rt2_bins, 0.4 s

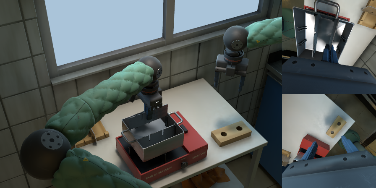R 704 -69 1063, 0 0 -100, -61 -79 0, 80. L 700 258 1022, -1 1 -100, 99 14 0, 2. Camera -254 630 1985, 72 -26 -64, -35 -94 -1

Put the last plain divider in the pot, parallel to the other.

0 128 128 128 128 128 128 70 127 128 120 128 128 128 255
